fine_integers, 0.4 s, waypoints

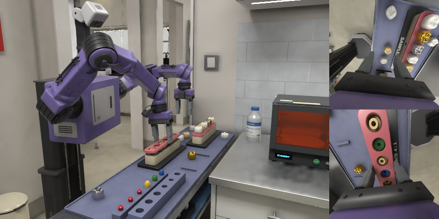R 402 -4 82, 12 -2 -99, -98 18 -12, 54. L 428 290 138, 0 0 -100, 98 -18 0, 55. Base. Camera 716 -1052 445, -28 94 -21, 96 28 -1
40151,-450,8166,-19566,23516,-1416,5358,42769,28954,13816,24116,20110,-20,5500,0,0,0

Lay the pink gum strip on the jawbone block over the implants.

40375,-482,7672,-19774,23789,-876,4758,42757,28947,13825,24115,20109,-16,5500,-1,2,0
